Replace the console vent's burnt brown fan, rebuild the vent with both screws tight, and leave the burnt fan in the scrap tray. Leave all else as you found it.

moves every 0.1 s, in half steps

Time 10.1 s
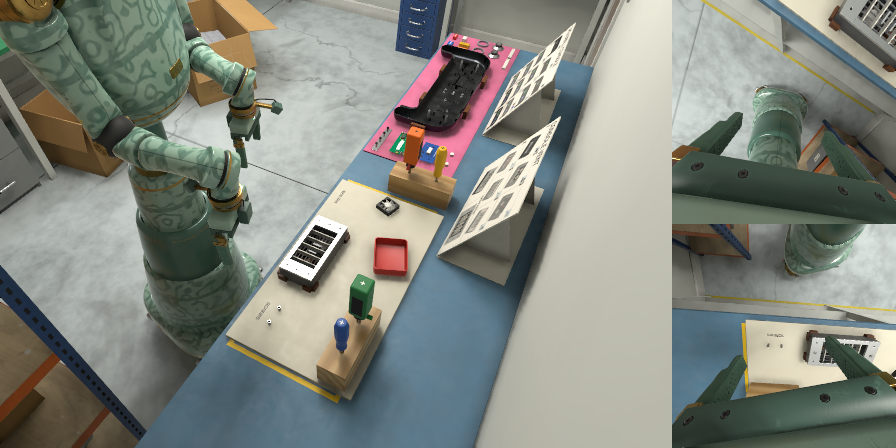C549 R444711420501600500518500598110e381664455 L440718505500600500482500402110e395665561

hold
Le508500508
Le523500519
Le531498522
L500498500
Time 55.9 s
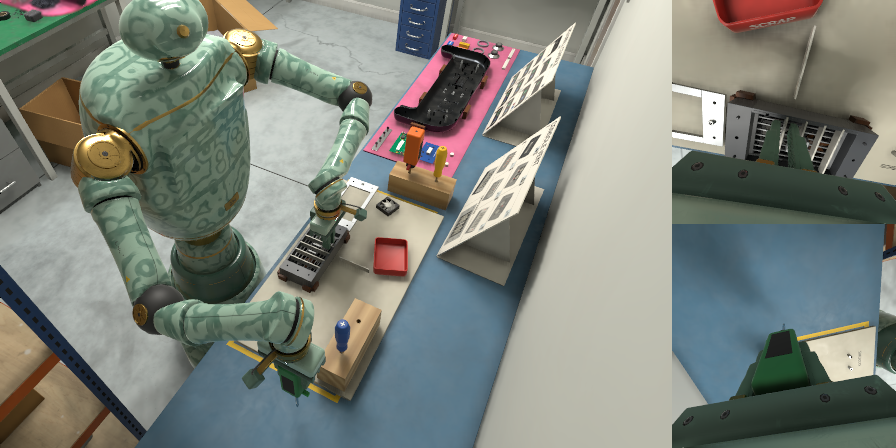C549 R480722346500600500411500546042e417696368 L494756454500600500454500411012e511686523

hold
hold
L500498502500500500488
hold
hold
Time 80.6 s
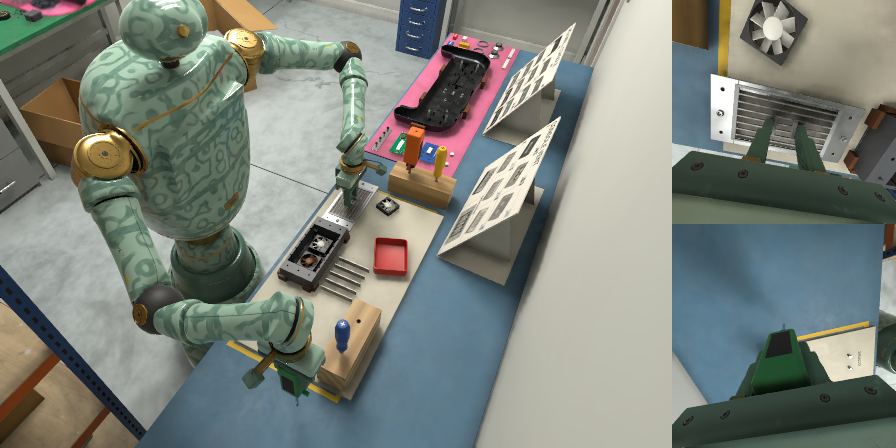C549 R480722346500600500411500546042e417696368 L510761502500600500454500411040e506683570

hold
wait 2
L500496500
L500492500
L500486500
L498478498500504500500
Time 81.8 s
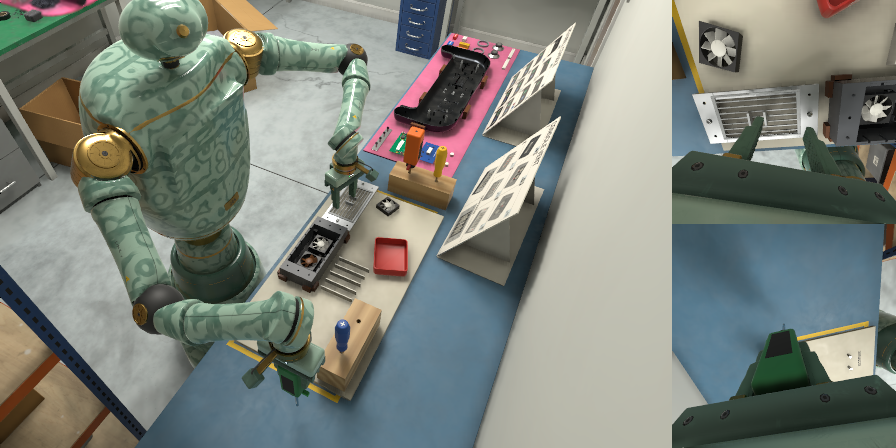C549 R480722346500600500411500547042e417696368 L504752490500600500426500433056e510681560

L458498420500552500500
L458498420500550500500
L458498420498550500500
L456500420498552500500
L456500422500550500500
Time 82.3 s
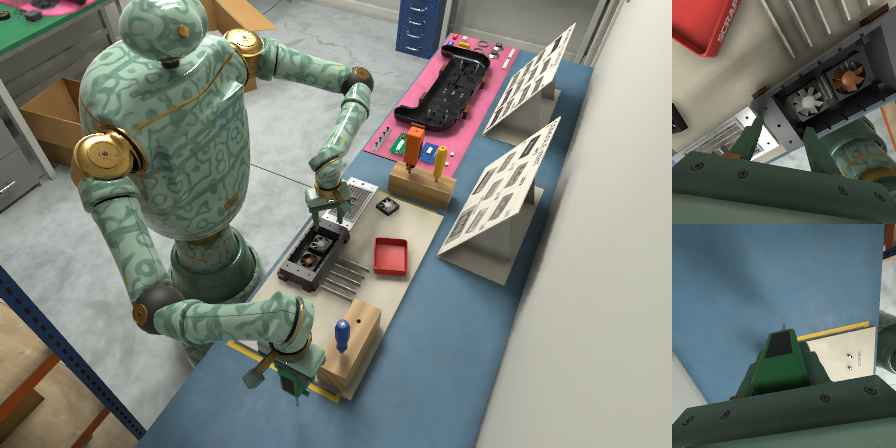C549 R480722346500600500411500546042e417696368 L493752467500600500403500476056e513685536

L458498420500550500500
L458498422498550500500
L462500430498552500500
L469500444498552500500e477518443
L480500463498550500500
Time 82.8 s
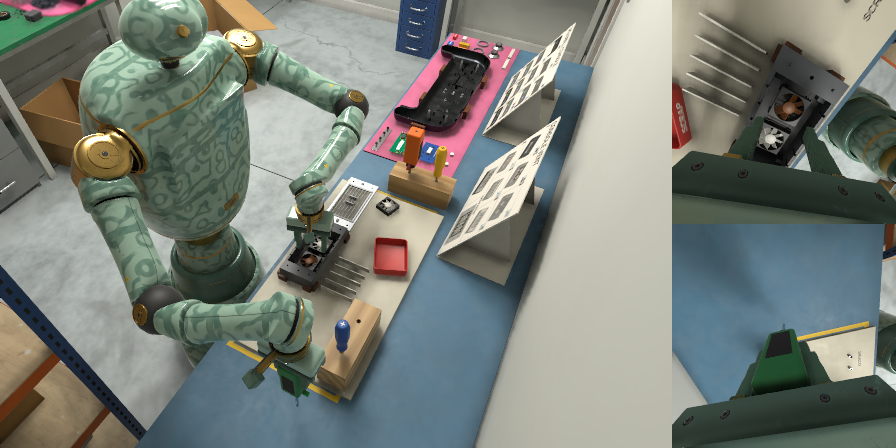C549 R480722346500600500411500546042e417696368 L482752447500600500403499525056e508688514

L489500481498546498500
L494500492498530498500
hold
hold
hold
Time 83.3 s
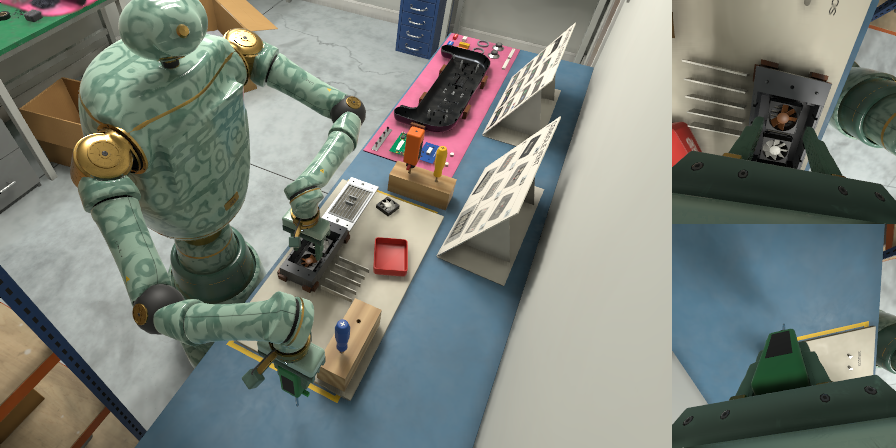C549 R480722346500600500411500546042e417696368 L481752444500600500411500546056e507690512

hold
L500514500
L500528500
L500534500
L500532500500502500500
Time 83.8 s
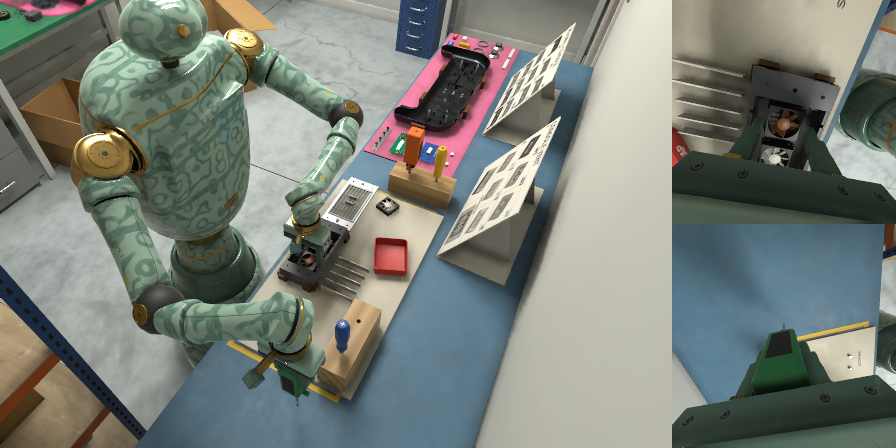C549 R480722346500600500411500546042e417696368 L481758444500600500411500546056e505693512

L498526502
L498516502
L500508500
L500502500
hold
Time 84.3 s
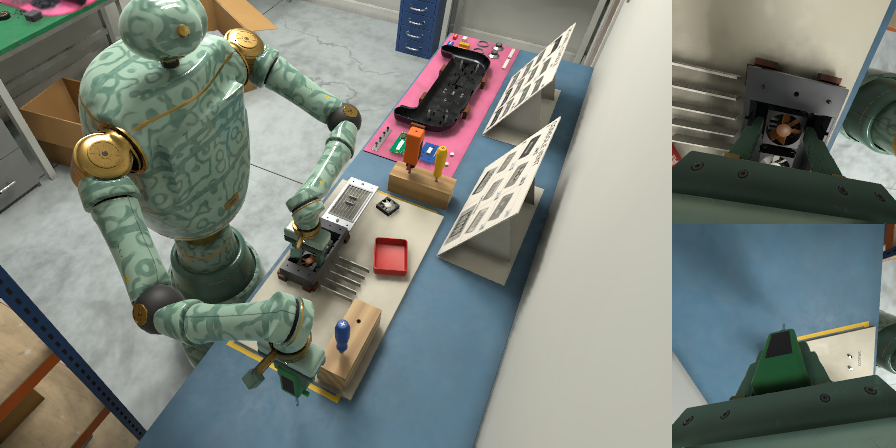C549 R480722346500600500411500546042e417696368 L481762444500600500411500546056e504696512

L498498502500500500460
L500498502500500500460
L500498500500500500460
L500498500500500500490
L498498502500500500490
L498500502500500500490
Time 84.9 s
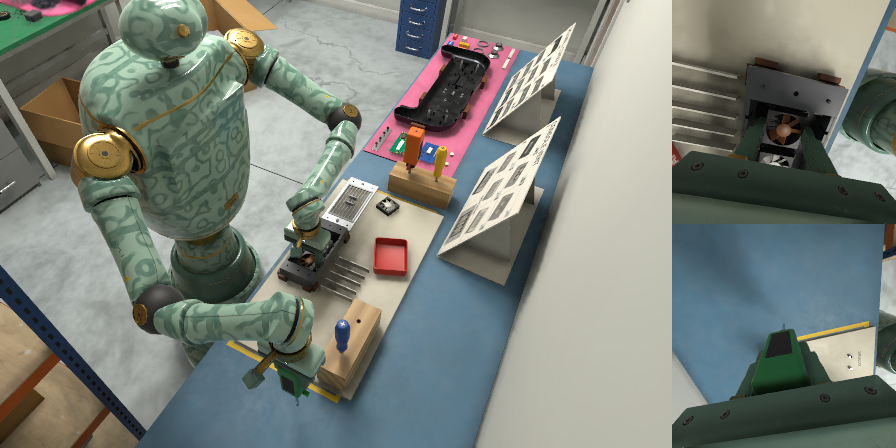C549 R480722346500600500411500546042e417696368 L481762444500600500411500546049e504696512

hold
hold
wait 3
L500494500
L500488500
L500480502
